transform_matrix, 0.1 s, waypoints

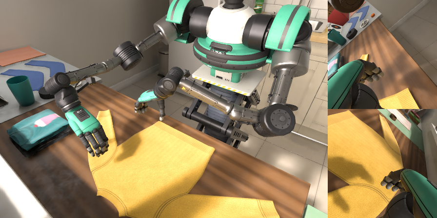R 617 -166 64, 0 0 -100, -2 100 0, 75, tips 15 2 125, 21 91 126, 4 92 126, -12 94 122, -28 94 107. L 374 -125 66, 0 -1 -100, 0 100 -1, 73, tips 15 -3 125, 21 -91 126, 4 -90 125, -12 -94 122, -28 -94 107. Base. Camera 874 333 563, -64 -51 -58, -63 78 0
right matrix: -1.000 -0.018 -0.004 0.617 -0.018 1.000 -0.004 -0.166 0.004 -0.003 -1.000 0.064; gripper: 0.075; thumb: 0.015 0.002 0.125; index: 0.021 0.091 0.126; middle: 0.004 0.092 0.126; ring: -0.012 0.094 0.122; little: -0.028 0.094 0.107
left matrix: -1.000 0.003 -0.004 0.374 0.003 1.000 -0.011 -0.125 0.004 -0.011 -1.000 0.066; gripper: 0.073; thumb: 0.015 -0.003 0.125; index: 0.021 -0.091 0.126; middle: 0.004 -0.090 0.125; ring: -0.012 -0.094 0.122; little: -0.028 -0.094 0.107
base: 0.000 0.000 0.000

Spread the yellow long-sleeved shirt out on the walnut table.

right matrix: -1.000 0.000 -0.001 0.619 0.000 1.000 -0.003 -0.167 0.001 -0.003 -1.000 0.052; gripper: 0.069; thumb: 0.015 0.005 0.125; index: 0.021 0.088 0.125; middle: 0.004 0.087 0.125; ring: -0.012 0.089 0.122; little: -0.027 0.088 0.109
left matrix: -1.000 -0.013 -0.008 0.374 -0.013 1.000 -0.013 -0.125 0.008 -0.013 -1.000 0.055; gripper: 0.066; thumb: 0.015 -0.006 0.124; index: 0.021 -0.087 0.126; middle: 0.004 -0.085 0.125; ring: -0.012 -0.088 0.122; little: -0.028 -0.087 0.109
